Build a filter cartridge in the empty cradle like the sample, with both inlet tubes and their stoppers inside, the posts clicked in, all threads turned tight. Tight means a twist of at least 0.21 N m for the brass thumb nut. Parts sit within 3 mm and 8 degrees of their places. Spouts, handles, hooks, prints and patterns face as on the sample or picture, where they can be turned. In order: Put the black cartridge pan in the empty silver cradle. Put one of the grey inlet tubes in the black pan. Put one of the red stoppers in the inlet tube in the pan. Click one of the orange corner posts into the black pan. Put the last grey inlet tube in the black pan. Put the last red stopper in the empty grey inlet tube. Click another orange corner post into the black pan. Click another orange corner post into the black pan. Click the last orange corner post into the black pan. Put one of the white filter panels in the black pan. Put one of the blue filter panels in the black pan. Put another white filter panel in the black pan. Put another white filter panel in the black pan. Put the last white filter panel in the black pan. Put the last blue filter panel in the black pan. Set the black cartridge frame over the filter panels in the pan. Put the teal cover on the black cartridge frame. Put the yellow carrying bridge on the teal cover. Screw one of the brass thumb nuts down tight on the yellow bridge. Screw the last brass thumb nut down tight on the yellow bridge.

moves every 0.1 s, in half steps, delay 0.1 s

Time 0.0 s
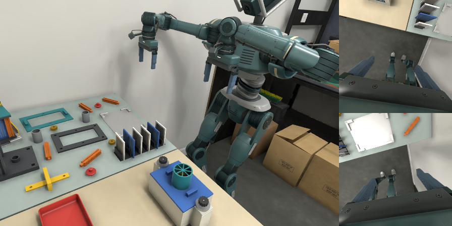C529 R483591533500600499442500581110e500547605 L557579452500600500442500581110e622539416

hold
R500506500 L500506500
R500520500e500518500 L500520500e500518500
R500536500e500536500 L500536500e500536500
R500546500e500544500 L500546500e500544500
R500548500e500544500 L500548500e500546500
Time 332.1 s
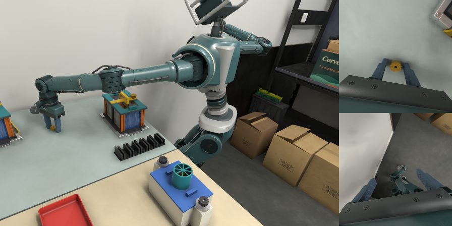C529 R590601634500600501597500477110e652566596 L390652460499600500409499542046e461578439

L500500500500500500460
L500500500500500500460
hold
hold
hold
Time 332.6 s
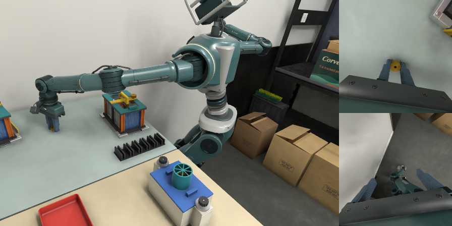C529 R590601634500600501597500477110e652566596 L390652460499600500410499543025e461578439

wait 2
L504488500500496500500
L512476503500492500500
L528464507500484500500
L544456512500476500500
L560452517501470498500e525464445
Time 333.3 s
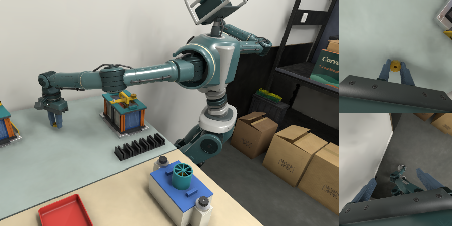C529 R590601634500600501597500477110e652566596 L396645462499600500405499532025e464574431

L569452517501466498500
L574452520501464498500
L574454520501464498500
L574454520501464498500
L574456520499464497500
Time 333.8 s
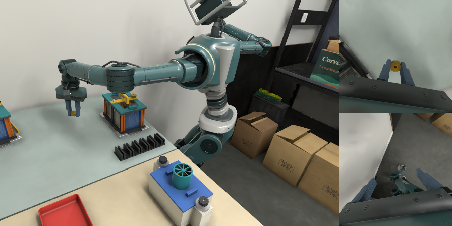C529 R590601634500600501597500477110e652566596 L414633467499600500400499502025e472568420

L576458521499464497500
L577458520501462498500
L577456520501462498500
L577458520501464498500
L576462521500466500500
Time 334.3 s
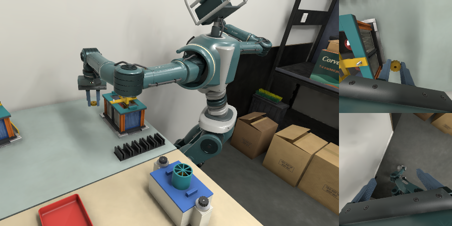C529 R590601634500600501597500477110e652566596 L437621473500600500406500465025e481565410

L572466519501466498500
L564472517501470498500
L555478516499474497500
L540486512498482499500
L524492507500488500500
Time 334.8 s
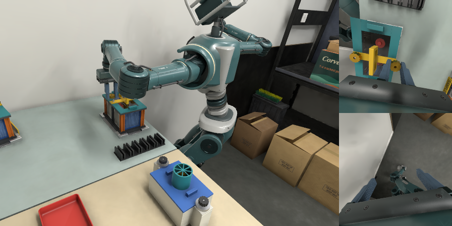C529 R590601634500600501597500477110e652566596 L453614477500600500418500443025e484565408

hold
L502500501
hold
hold
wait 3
L494506510501500498500
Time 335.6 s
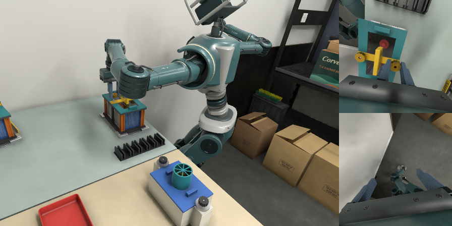C529 R590601634500600501597500477110e652566596 L454614478500600500420500441025e484565408

L489512519501502498500e484490516
L490510513
L495504504502500501500
L500504500
L500504500
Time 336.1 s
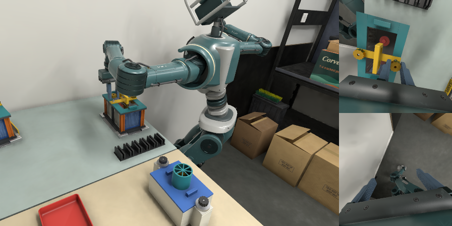C529 R590601634500600501597501477110e652566596 L453616480501600501419501441025e482564410

L500504500
L500504500
L502504501
L502506501
L500508500
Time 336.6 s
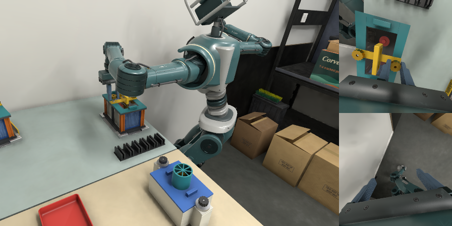C529 R590601634500600501597500477110e652566596 L453617480501600501419501441025e482564410

L500508500
hold
hold
hold
hold
L500502500
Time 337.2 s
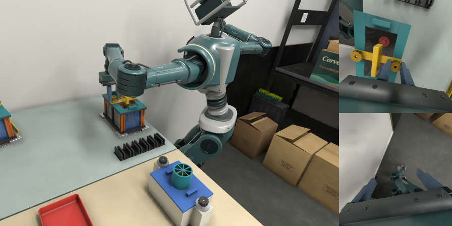C529 R590601634500600501597500477110e652566596 L453618480501600501419501441025e482564410

L500506500
L500508500
L500506500
hold
hold
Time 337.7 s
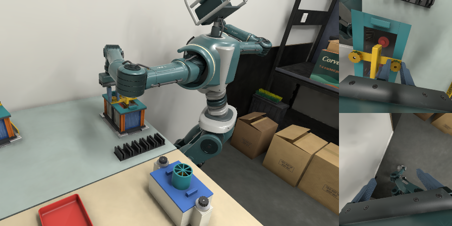C529 R590601634500600501597500477110e652566596 L453620480500600501419501441025e482565409

L499502502500544500500
L499502502500590500500
L499502502502606501500
L500502500502606501500
L500502500502606501500
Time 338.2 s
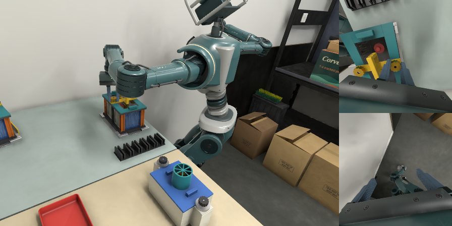C529 R590601634500600501597500477110e652566596 L453620480501600501400501500025e482565410

L500502500502608501500e502494501
L500502500501608503500
L502502501501606503500
L502502501502606501500
L502502501502606501500
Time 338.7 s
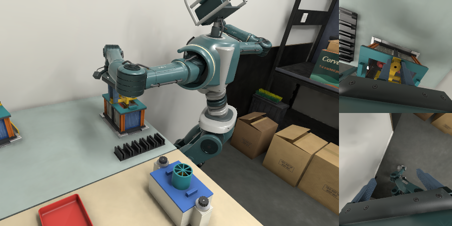C529 R590601634500600501597500477110e652567596 L452620480501600501447500585025e481565410

L502502501502606501500
L502502501502606501500
L502502501502606501500e503498495
L503502499502608501500
L503502499502606501500
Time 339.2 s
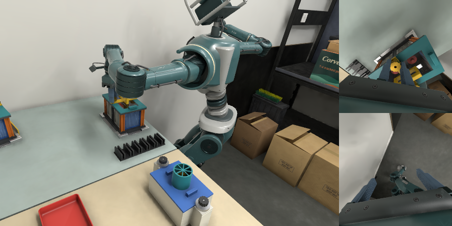C529 R590601634500600501597500477110e652566596 L452620480501600501543499590025e481565410

L501502498502600501500
L501502498502562501500
hold
L501502498500502500500
hold
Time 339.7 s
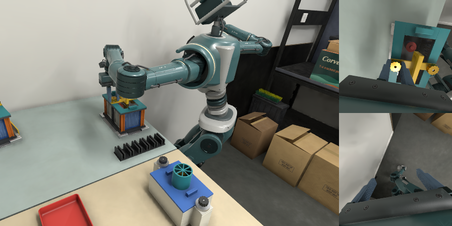C529 R590601634500600501597500477110e652566596 L453620481500600501586499551025e481566410

L501502498500500500513
hold
hold
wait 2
L499498502
L499496502500492500500
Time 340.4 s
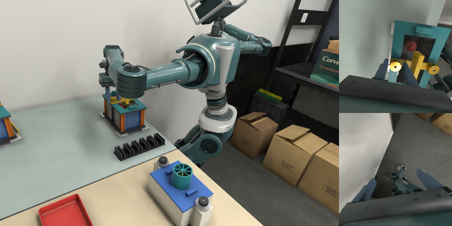C529 R590601634500600501597500477110e652566596 L453620480500600501586499551038e482566410

L499496502500456500500
L499498502500418500500e500494500
L500500500499400497500
L500500500499396497500
L500500500500396500500
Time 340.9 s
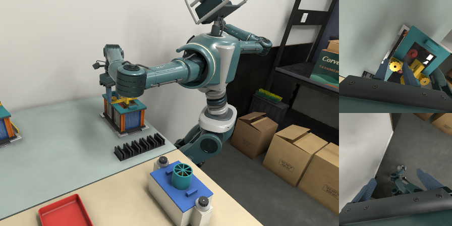C529 R590601634500600501597500477110e652566596 L453619481501600501540499592038e481565410

L500500500500398500500
L500500500501396498500e503496499
L500500500501396498500
L500500500498396499500
L500500500498396499500
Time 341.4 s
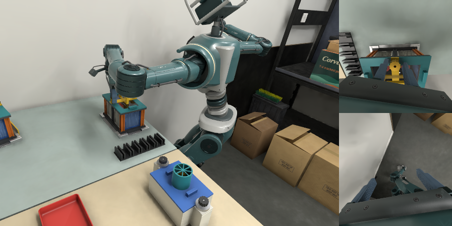C529 R590601634500600501597501477110e652566596 L453619481500600501446499584038e481565410

L500500500500396500500
L500500500501394498500e502492501
L500500500501396498500
L500500500500398500500
L500502500500398500500
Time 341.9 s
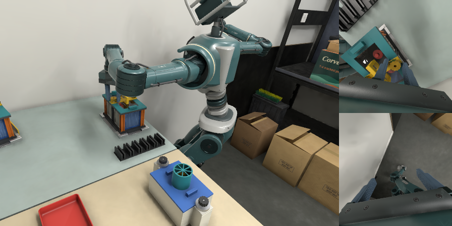C529 R590601634500600501597501477110e652566596 L452619481500600501400500502038e481565410

L500500500501396498500
L500498500501394498500
L500500500498396499500
L500502500498396499500e498492503
L500500500501398498500
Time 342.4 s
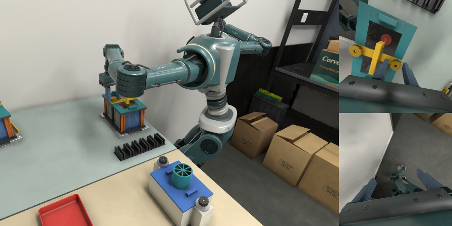C529 R590601634500600501597500477110e652566596 L453620481500600501443501418038e481564410

L500498500501396498500
L500500500498396499500
L500502500498396499500
L500500500500396500500
L500498500500398500500
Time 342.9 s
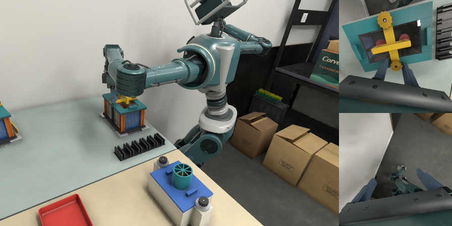C529 R590601634500600501597500477110e652566596 L452620481500600501538501407038e481565410

L500500500501396498500e502492501
L500502500501396498500
L500498500500398500500
L500500500499398497500
L500500500499402497500
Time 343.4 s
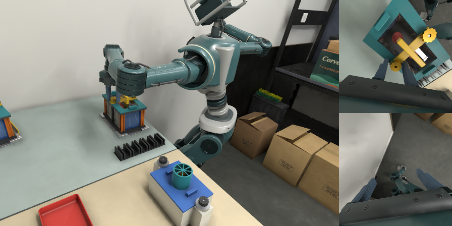C529 R590601634500600501597500477110e652567596 L453619481500600501598500479038e481564410

L500500500500440500500
L500500500500478500500
hold
L500500500500500500462
L500500500500502500500
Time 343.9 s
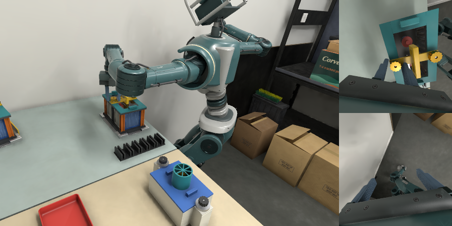C529 R590601634500600501597500477110e652567596 L452619481501600501599499517038e481564410

hold
hold
hold
hold
hold
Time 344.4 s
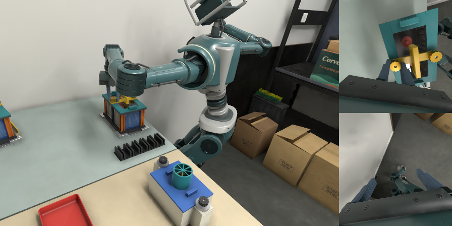C529 R590601634500600501597500477110e652567596 L453619480501600501599499516027e481564410

hold
L500500500500544500500
L500500500499588502500
L500500500501602503500
L500500500502604501500e501498498
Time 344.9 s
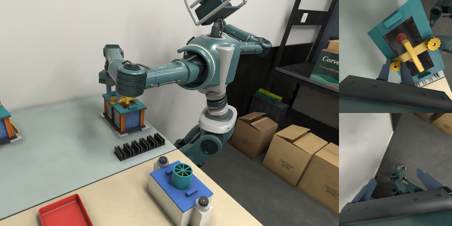C529 R590601634500600501597500477110e652567596 L453619480501600501594500465027e481565410

L499500502501606503500
L499500502501606503500
L499500502501606503500
L497500501502604501500
L497500501502606501500e503494499
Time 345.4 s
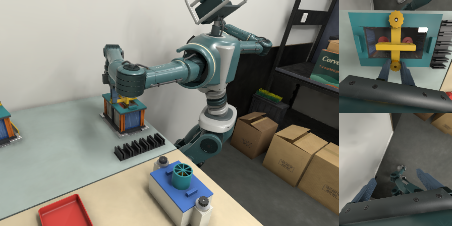C529 R590601634500600501597501477110e652566596 L453619480501600500531500405027e481565410

L498500503503604502500
L498500503503604502500
L498500503503606502500
L498500503503606502500
L498500503502606501500
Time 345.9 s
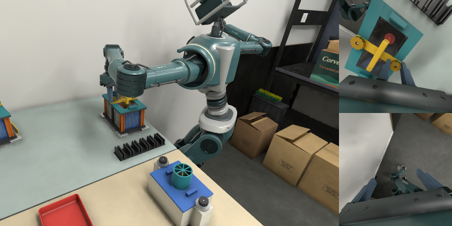C529 R590601634500600501597501477110e652566596 L453620480501600500430501429027e481565410

L498500503502604501500
L498500503502604501500e502496497
L500500504502604501500
L500500504502606501500
L500500504502606501500
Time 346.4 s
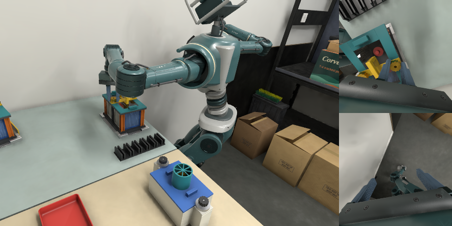C529 R590601634500600501597500477110e652566596 L453620480501600500402501520027e481565410

L500500504502604501500
L500500504502604501500e502498497
L500500504502604501500
L500500504503606499500
L501500503503604499500
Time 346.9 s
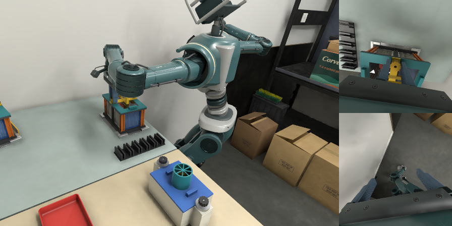C529 R590601634500600501597500477110e652566596 L452620480501600500462500593027e481565410

L501500503503606502500
L501500503502606501500e504496498
L501500503502606501500
L501500503502604501500
L502500501502604501500
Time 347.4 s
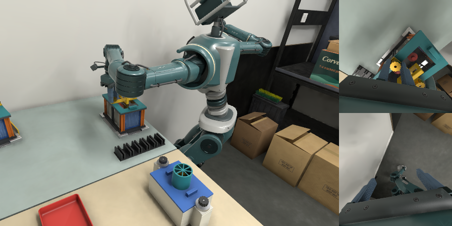C529 R590601634500600501597501477110e652566596 L452620480500600500558499582027e481565410

L502500501502598501500
L500500500500560500500
L500500500500522500500
hold
hold
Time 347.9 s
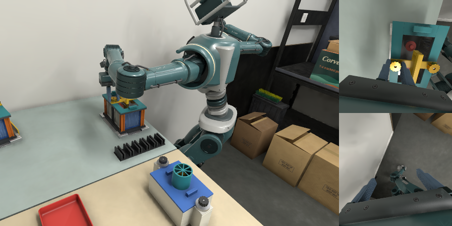C529 R590601634500600501597500477110e652566596 L453620481500600501589499546027e481566410

L500500500500498500511
hold
hold
hold
L500500500500494500500
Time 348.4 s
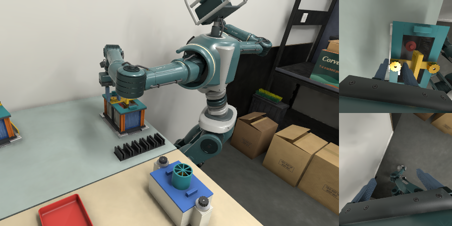C529 R590601634500600501597500477110e652566596 L453620481500600501588499547038e481566410

L500500500501456498500e502490501
L500500500501416498500
L500498500500400500500
L502500501498396499500
L500500500501396498500
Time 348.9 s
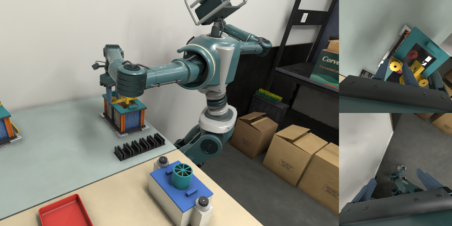C529 R590601634500600501597501477110e652566596 L453620481500600501535499594038e481565410

L500500500501396498500
L501502498499396497500
L500500500498394499500
L500500500500396500500e502492501
L500500500500398500500
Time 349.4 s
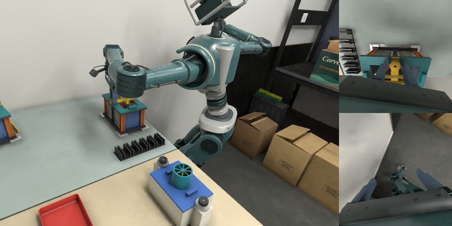C529 R590601634500600501597500477110e652566596 L453620481501600501449500586038e481566410

L500498500500396500500
L500500500501396498500
L500502500501396498500
L500500500501394498500
L500500500498396499500
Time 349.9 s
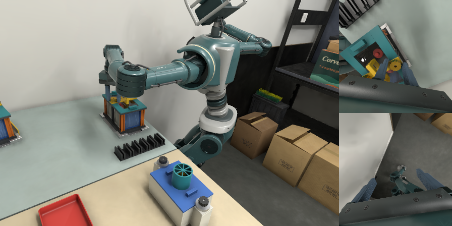C529 R590601634500600501597500477110e652567596 L453620481501600501400501495038e482565410

L500500500498396499500e498492503
L500500500500396500500
L500500500500396500500
L500500500501394498500
L499500502501394498500
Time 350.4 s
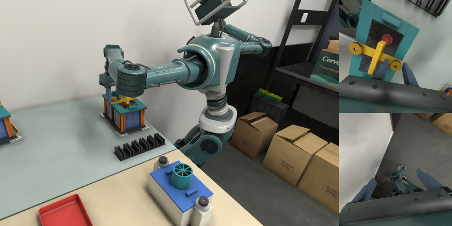C529 R590601634500600501597500477110e652566596 L453620481500600501450501414038e481565410

L500500500499394497500
L500500500498396499500
L500500500500398500500e501496498
L500500500500396500500
L500500500499394497500
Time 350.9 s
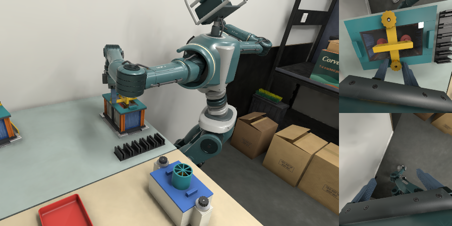C529 R590601634500600501597500477110e652566596 L453619481500600501536501407038e481565410

L500500500499396497500
L500500500500396500500e502494501
L500500500500396500500
L500498500501396498500
L500500500499404497500
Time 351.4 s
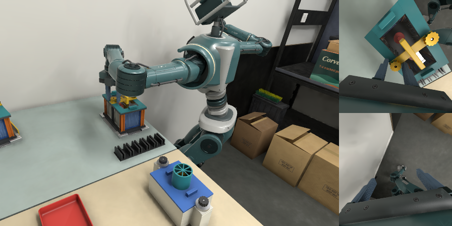C529 R590601634500600501597501477110e652566596 L453619481500600501598500480038e481564410

L500502500498440499500
hold
hold
L500500500500500500462
hold
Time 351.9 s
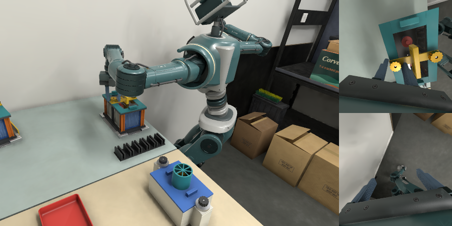C529 R590601634500600501597500477110e652566596 L453620481500600501599499516038e481564410

hold
hold
hold
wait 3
L500500500502544501500
L500500500502590501500
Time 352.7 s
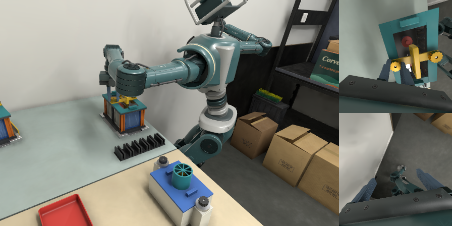C529 R590601634500600501597500477110e652566596 L453620481500600501599499512025e481565410

L500500500500604500500
L500500500501606503500e502492501
L500500500501604503500
L498500499501604503500
L497500501502604501500
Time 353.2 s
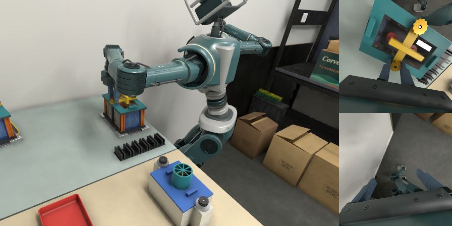C529 R590601634500600501597501477110e652566596 L453620480501600501565500424025e481564410

L497500501502604501500
L499500502501606503500
L499500502503606502500
L498500503503606502500
L498500503502604501500e501496498
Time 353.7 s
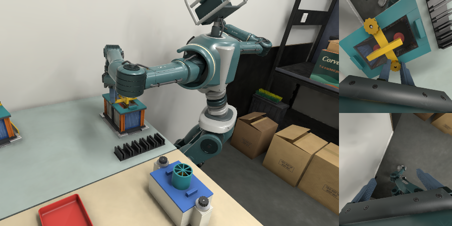C529 R590601634500600501597501477110e652566596 L453620480501600500472501404025e481565410

L498500503502604501500
L498500503503606502500
L498500503503606502500
L500500504502606501500
L500500504502604501500
